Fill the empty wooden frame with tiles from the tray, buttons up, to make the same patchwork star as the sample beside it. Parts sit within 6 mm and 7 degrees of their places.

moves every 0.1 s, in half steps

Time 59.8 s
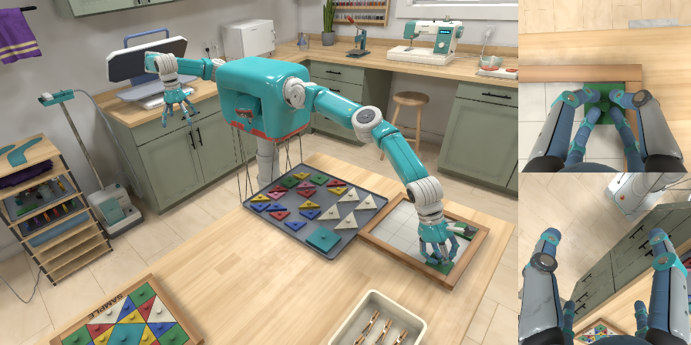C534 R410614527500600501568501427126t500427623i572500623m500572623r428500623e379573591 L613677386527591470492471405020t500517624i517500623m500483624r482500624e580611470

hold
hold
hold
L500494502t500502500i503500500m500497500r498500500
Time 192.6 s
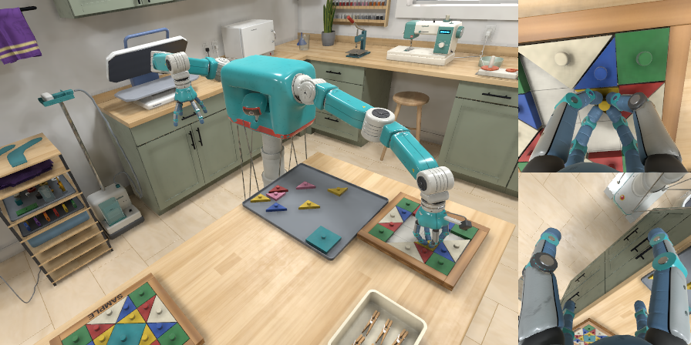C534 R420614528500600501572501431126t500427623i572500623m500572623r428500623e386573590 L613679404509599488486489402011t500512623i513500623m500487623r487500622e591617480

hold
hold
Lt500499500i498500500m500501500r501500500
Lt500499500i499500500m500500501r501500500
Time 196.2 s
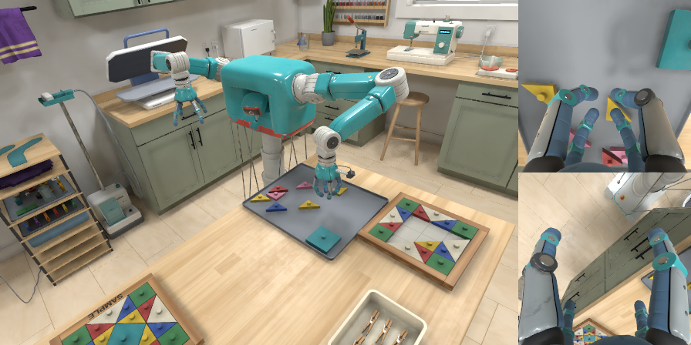C534 R421614528500600501572501431126t500427623i572500623m500572623r428500623e386573590 L544668458504600495507495400026t500520623i520500623m500480623r480500623e602586491

L416496566503494504500
L416496566505492503500e401422465
L416496566505492503500
L416498568503492504500
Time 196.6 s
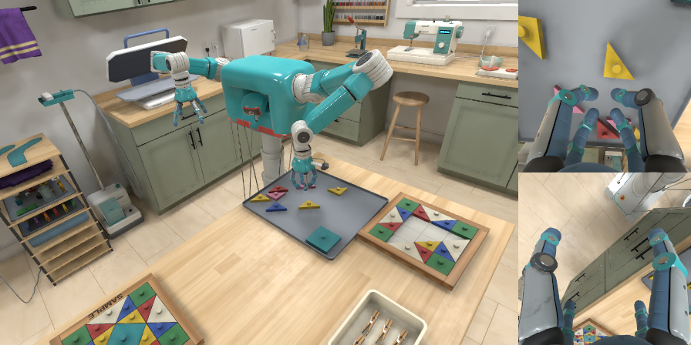C534 R420614528500600501572501431126t500427623i572500623m500572623r428500623e386573590 L525668473502600497512497401026t500520623i520500623m500480623r480500623e580570483

L420500566503494504500
L423504561505494503500
L434506553505494503500
L450510541503494504500e432498493
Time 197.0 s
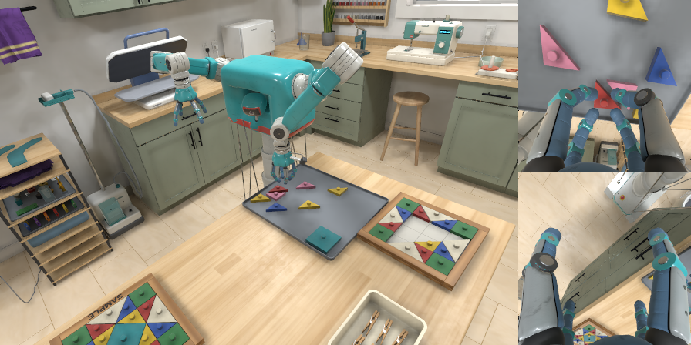C534 R420614528500600501572501431126t500427623i572500623m500572623r428500623e386573590 L508669487501600499517499401026t500520623i520500623m500480623r480500623e557563481

L468510528e460510492
L486504512500498502500
hold
hold
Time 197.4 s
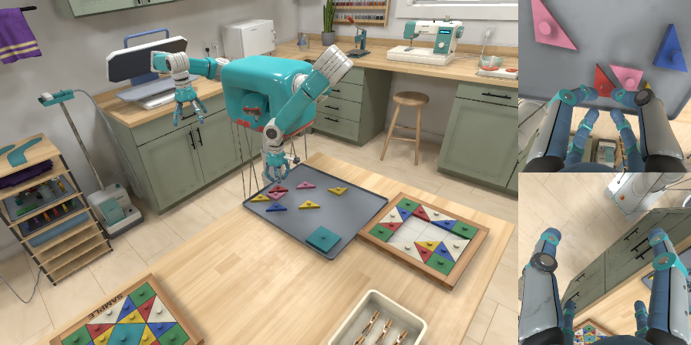C534 R420614528500600501572501431126t500427623i572500623m500572623r428500623e386573590 L503671490500600500519500402026t500520623i520500623m500480623r480500623e552564480

hold
hold
hold
L500498498
hold
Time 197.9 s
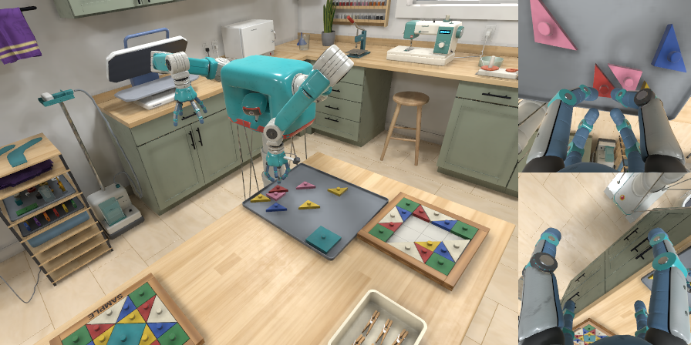C534 R420614528500600501572501431126t500427623i572500623m500572623r428500623e386573590 L503671490499600500519500402026t500520623i520500623m500480623r480500623e552564480

hold
hold
R502504502e494538491 L502504502e500508500
R502518502e493582479 L502518502e500520498
R500528500e496598476 L500528500e500530498
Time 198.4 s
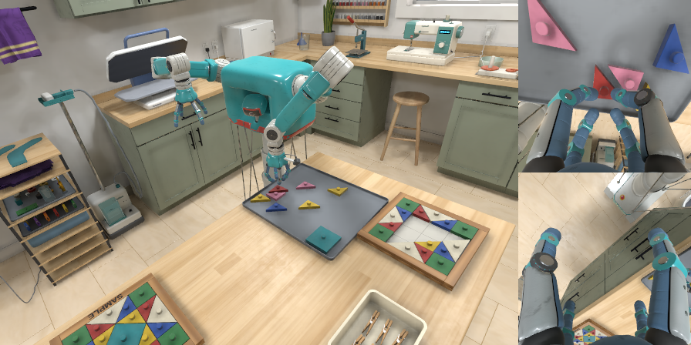C534 R421616528500600501572501431126t500427623i572500623m500572623r428500623e385582588 L504673490499600500519500402026t500520623i520500623m500480623r480500623e552566480

R500522498e501582480 L500522500e500526500
Re504554485 L502508502
hold
hold
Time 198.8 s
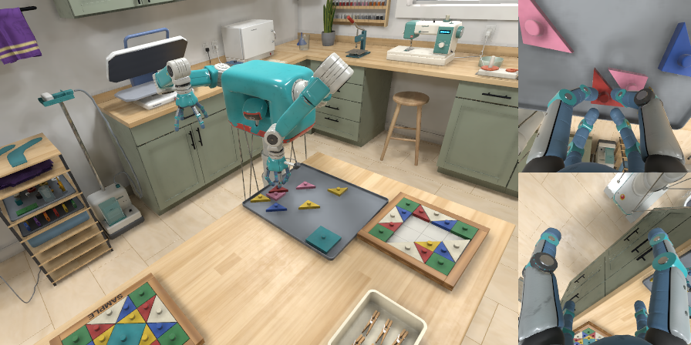C534 R420619528500600501572501431126t500427623i572500623m500572623r428500623e385594585 L504676490500600500519500402026t500520623i520500623m500480623r480500623e552570480

hold
L500498500
L500500500
L498506502e495510493
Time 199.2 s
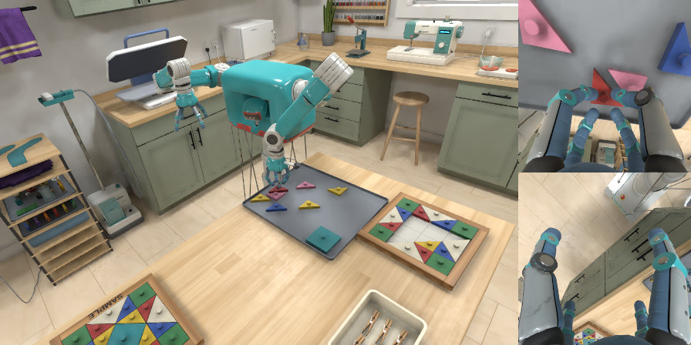C534 R420619528500600501572501431126t500427623i572500623m500572623r428500623e385594585 L503677490500600500519500402026t500520623i520500623m500480623r480500623e552569480

L497514505e492518489
L498516502500500498500e494522489
L500514502t500495500i495500500m500504500r504500500e496520490
L502510502t500494500i494500500m500505500r505500500e499514492
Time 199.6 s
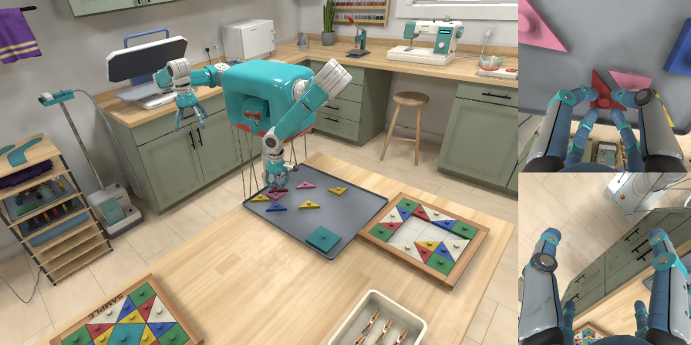C534 R420619528500600501572501431126t500427623i572500623m500572623r428500623e385594585 L503680490500600500518500402024t500519623i519500623m500481623r481500623e551574477

L502506502m500505500r505500500
L500502500t500494500i494500500m500506500r506500500
L500502502t500498499i497500499m500502499r502500499
R500498502 Lt500495498i492500497m500507497r507500497
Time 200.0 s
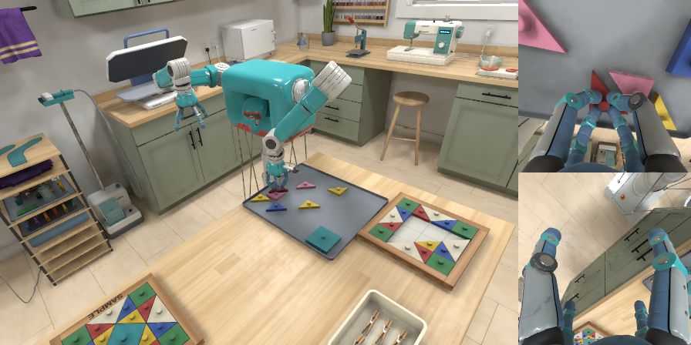C534 R420619528500600501572501431126t500427623i572500623m500572623r428500623e385593585 L503681490500600500519500402013t500512624i513500624m500486623r487500623e550575477

L502498502t500492496i488500494m500511494r511500494
L502488502t500491495i487500493m500513493r513500493
L500474502r512500494
L500460500
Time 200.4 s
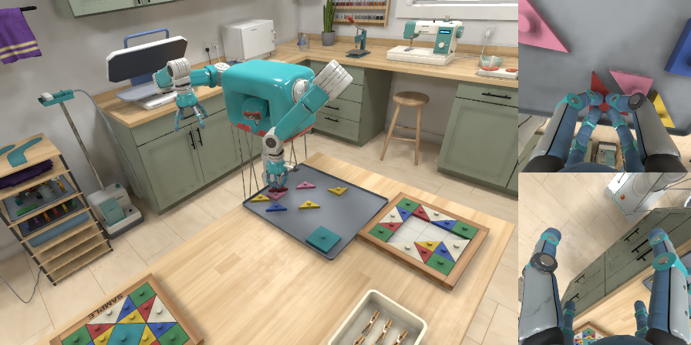C534 R420619528500600501572501431126t500427623i572500623m500572623r428500623e385593585 L503679490500600500519500402010t500511622i511500623m500488622r488500622e552573477

L504452497
L520454489
L539460475498500498500e575504510
L561470462e588508516
